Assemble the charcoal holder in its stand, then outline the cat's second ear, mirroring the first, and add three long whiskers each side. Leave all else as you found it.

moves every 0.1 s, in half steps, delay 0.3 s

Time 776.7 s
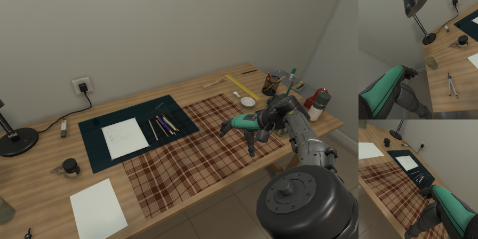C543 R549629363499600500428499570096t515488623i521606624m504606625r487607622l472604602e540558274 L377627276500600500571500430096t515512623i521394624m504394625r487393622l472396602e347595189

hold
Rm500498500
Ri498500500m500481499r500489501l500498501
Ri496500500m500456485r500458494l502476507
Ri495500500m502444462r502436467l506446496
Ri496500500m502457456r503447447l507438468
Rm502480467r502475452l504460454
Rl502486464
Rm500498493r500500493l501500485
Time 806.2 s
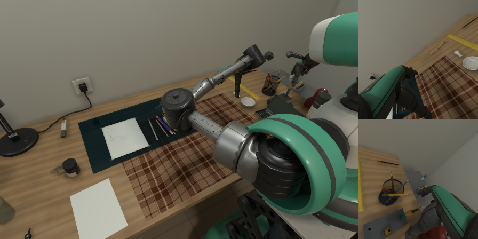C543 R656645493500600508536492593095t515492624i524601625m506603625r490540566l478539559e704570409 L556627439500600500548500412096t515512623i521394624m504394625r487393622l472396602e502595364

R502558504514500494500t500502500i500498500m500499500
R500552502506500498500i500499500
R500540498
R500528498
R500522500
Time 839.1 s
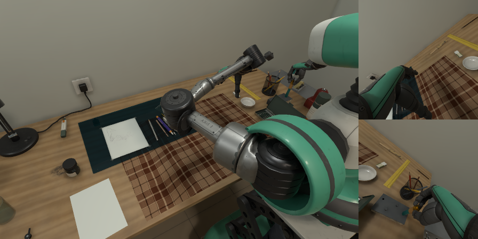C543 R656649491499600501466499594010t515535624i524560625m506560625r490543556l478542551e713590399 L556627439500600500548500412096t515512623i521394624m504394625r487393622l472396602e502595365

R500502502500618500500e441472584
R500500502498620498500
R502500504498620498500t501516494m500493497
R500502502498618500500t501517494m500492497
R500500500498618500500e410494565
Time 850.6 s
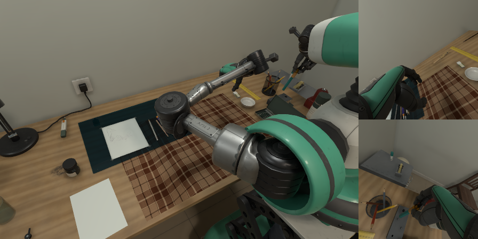C543 R653630491478597506592519534007t520537623i524562625m505557624r490543556l478542551e699582417 L557621439499598520546519413038t515480624i524429626m506427625r490460566l478461560e498595361

R480448487514462552500 L502488494520502501500t500498500i500501500m501501500r499500500l501500500
R455458476512464550500 L502490494520502499500t500492499i500503499m500503499r500500499l500500499
R429472464510468546500 L502490496518502499500t500502500i501498500m500498500r500500501l500500501e490500486
R408490453507476536500t498522491 L502492496518502501500i500498500e492498488
R398502448505482526500 L502492496520502501500
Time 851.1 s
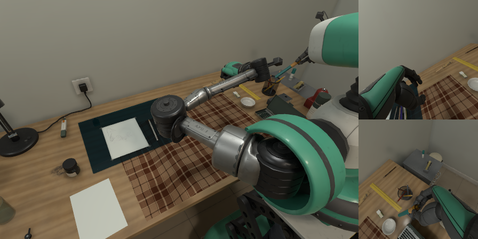C543 R649616488435576500558549565008t518536623i524561625m506558624r490543556l478542551e712587401 L557618438498593537544534417026t515474624i523433625m506433625r490460565l479461559e495596357

R394510446505486520500 L502494496518502501500
R392512446505488520500 L502496496516502501500
R392512446503486520500 L502496496516502501500
R394512444503486520500 L502496496516502499500
R394510444503486518500 L502496496516502499500
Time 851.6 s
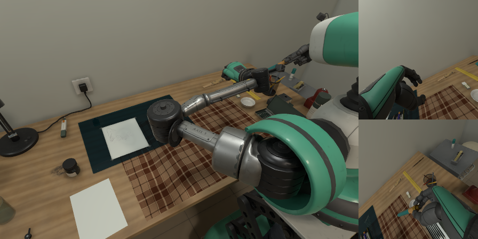C543 R625612476417555489526557578008t515536623i523560625m506559624r490543556l478542551e714588397 L558615437499585553542548423030t515475624i523431625m506431625r490460566l479461560e493597354

R394512446505488518500 L502498496516500499500
R396512448505488518500 L502498496514500502500
R404510449503488518500 L502498498510500502500
R418508457503488516500 L502498498508502500500
R433508466502490512500e471490537 L502498498508502500500
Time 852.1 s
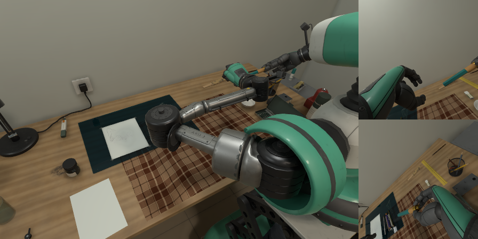C543 R597614461411540480507556582008t514536623i523560625m506559625r490543556l478542551e710586404 L559614437499577564541559431030t515476624i523431625m506431625r490460566l479461560e492600352

R451506476502494508500e477488531 L502500498508500500500
R467502483502496506500 L502498498506500500500
R484504491t502518493i498490496m500489495
Rt502514495i498492497m500491496
hold
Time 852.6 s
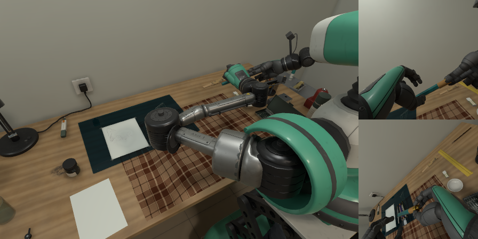C543 R577615450409530472492554584008t514536623i523559625m506559625r490543556l478542551e703584413 L559613437499571571541565436030t515476624i523431625m506431625r490460566l479461560e492601350

hold
L500500498
hold
L508506508502500504500e508496514
L523512519504498510500e523500531
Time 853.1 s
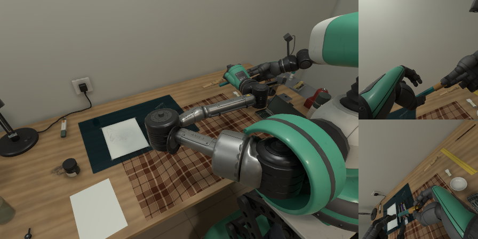C543 R575616449409529472491554584009t514535624i523560625m506559625r490543556l478542551e702584414 L559613437500570571541565436030t515476624i523431625m506431625r490460566l479461560e492602350

L525520527504498512500t500497500i500501500m500501500l500500499e527506535
L513526530502498510500t501490498i500505499m500504499r500500498l500500498e521508523
L501524524t500496500i500504500m500504500r500500499l501500500
L499516516t500497501i500504501m500504501r499500500
L498510508i500503501m500503501r500500501l500500501
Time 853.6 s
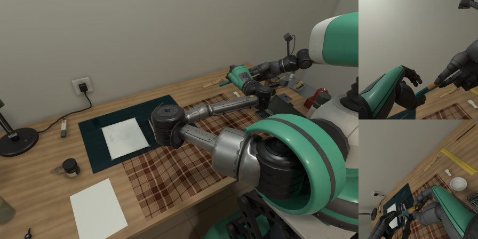C543 R575616449409529472491554584009t514535624i523560625m506559625r490543556l478542551e702584414 L563616441495568573537569438028t515474624i523431625m506431625r490460566l479461560e495602355

Lt499498500i500505500m500504500
Lt500496500i500507500m500505500
Lt500495500i500506500m500505500
Lt500496500i500506500m500505500
Lt500501500i500502499m500505500
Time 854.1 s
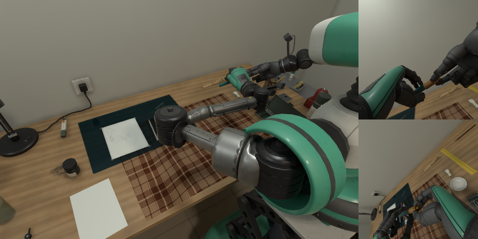C543 R575616449409529472491554584009t514535624i523560625m506559625r490543556l478542551e702584414 L562620444493568573536570438016t515469624i524438626m506438625r490460566l478461560e497604357

Lt500497499i500503499m500501499
Lt501487496i499507497m500504497r500500498l501500499
Lt502478492i498511496m500507496r500500497l501500497
Lt502474490i497513495m500510495
Li497513495r500500497
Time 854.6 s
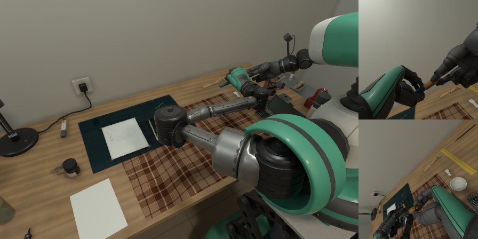C543 R575616449409529472491554584009t514535624i523560625m506559625r490543556l478542551e702584414 L562620444493568573536570438011t515468625i524442626m506442625r490460566l478461560e497604357

Lt502477491r500500497l501499497
Li497514495
Lt503477491r500500497
Rm500492496 Lm498511495r500500497l500500498
Rt501507498i499496499m500496499
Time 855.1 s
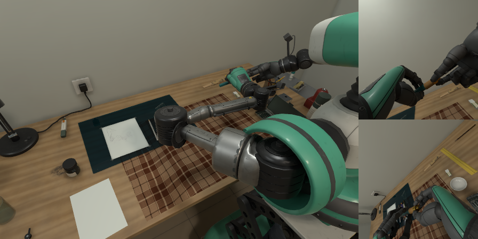C543 R575616449409529472491554584009t514535624i523560625m506559625r490543556l478542551e702584414 L562620444493568573537570438008t515465624i524442626m507442625r490460561l479461556e497604357

Rt500499500i500501500m500500501 Lr500499497l500500498
Rm500501500
Rt500498500i500501500m500501499
Rm500501499 Lm500510496r499499499l500499499
Rt500501500
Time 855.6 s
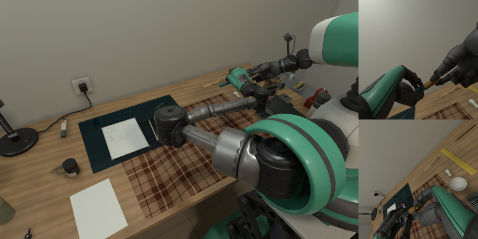C543 R575616449409529472491554584011t514534624i523561625m505560626r490543556l478542551e702584414 L562620444494568573536570438008t515465624i523443626m505443625r491459558l479460553e497604357

Rt500494500i500506500m500506500r500499501l500499501 L494500498
Rt500488500i500514500m501514500r500499502 L482500495m500510495r500498499l500499499
Rt501488500i500514500m501514500r500499505l500499504 L462500489500500502500
Ri500507500m501508500r500499504l500499504 L441502482e460486449
Rm500501500r500499507l501499506 L417506481494502512500e450474432
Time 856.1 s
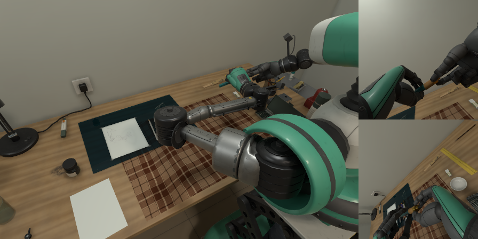C543 R575616449409529472491554584018t514531624i523564625m505564625r490542556l478541551e702584414 L562620444493568573536570438008t515465624i523443626m506443625r490458557l479459551e497604356

Ri500498500 L395508482485506527500e447460418
Rr500499505l501499504 L390512488475508539500e453454420
Rr500500502l500500502 L398512498470508549500e468450441
L406514503466508557500e481454461
L408514505466508559500e489456472
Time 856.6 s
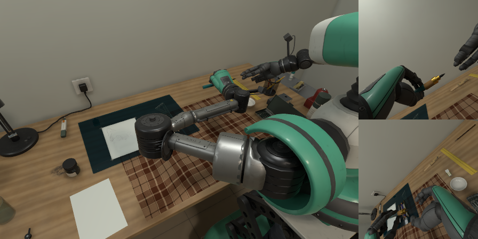C543 R575616449409529472491554584038t515521624i524574625m506574625r490540564l479539558e702584414 L541622439486572568525569432008t515465624i523443626m506443625r490457556l478458551e486599342

L408516505466510559500e491456476
L408516505466510559500
L408518503466508559500
L408518503466508559500
L408520503464510559500
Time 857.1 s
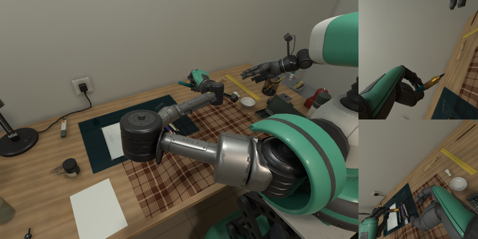C543 R575616449409529472491554584038t515520624i524573625m506573625r490540566l479539559e702584414 L515626440452573548487549414008t515465624i523443626m506443625r490457556l478458551e481587331

L408518503466510559500e502476502
L408520503466510559500e504476508
L406522503466508559500e504480510
L398530502466508557500e504490512
L388544502468508553500e505502516
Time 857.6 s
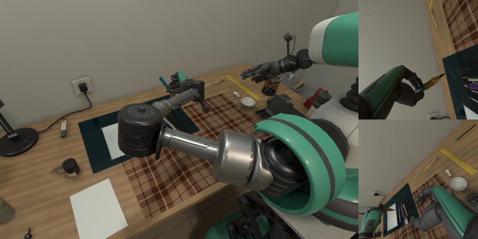C543 R575616449409529472491554584038t515520624i524573625m506573625r490540566l479539559e702584414 L490631440421551534464507407008t515465624i523443626m506443625r490457556l478458551e481580330

L382556502474508545500e500528510
L384568502479506537500e500542510
L392570498483504529500
L406560499487504524500
L426548501489504518500e504544510
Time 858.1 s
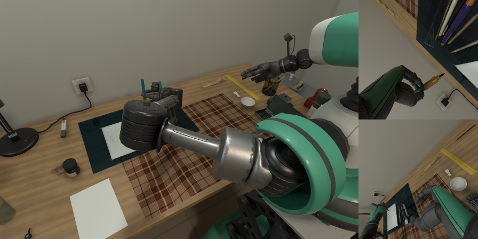C543 R575616449409529472491554584038t515520624i524573625m506573625r490540566l479539559e702584414 L461641441407519530465464414008t515465624i523443626m506443625r490457556l478458551e482580333

L446538500492504514500
L468524499496502508500
L488510498
hold
hold
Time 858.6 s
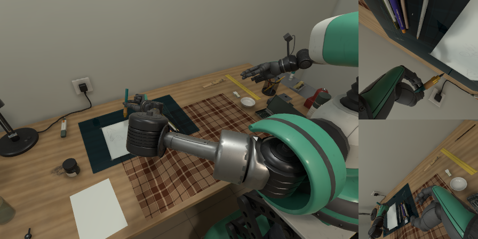C543 R575616449409529472491554584038t515520624i524573625m506573625r490540566l479539559e702584414 L440654441405504532471449419008t515465624i523443626m506443625r490457556l478458551e483591336

hold
L500498500
hold
hold
L500498500
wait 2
L500502500
L502522494
L506542488
L506546492
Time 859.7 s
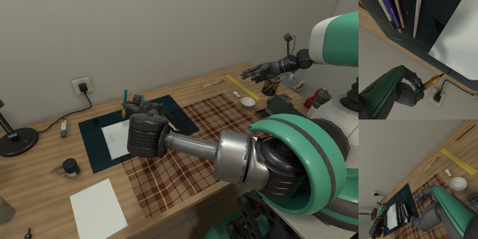C543 R575616449409529472491554584038t515520624i524573625m506573625r490540566l479539559e702584414 L439654441405504532471449419008t515465624i523443626m506443625r490457556l478458551e483592336

L504536506
L507528524
L509524536
L509514532
L505504520
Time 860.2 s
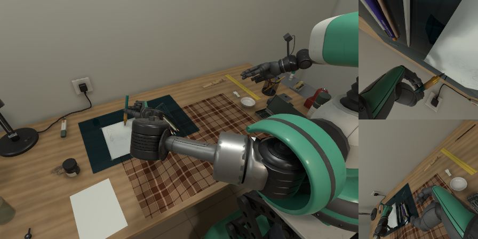C543 R575616449409529472491554584038t515520624i524573625m506573625r490540566l479539559e702584414 L440663440405504532471449419008t515465624i523443626m506443625r490457556l478458551e484597338

L502500508i499512495
hold
hold
hold
hold
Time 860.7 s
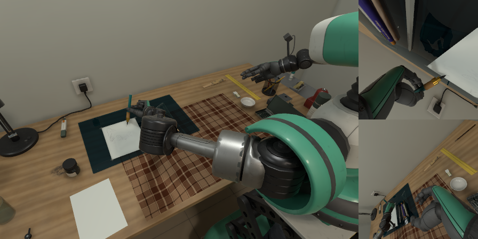C543 R575616449409529472491554584038t515520624i524573625m506573625r490540566l479539559e702584414 L441666447405504532471449419008t514465624i523443626m506442625r490457556l478458551e488600344

hold
L504500506
L506502512
L508502514
L506500514t504477491m499512494
L505498516
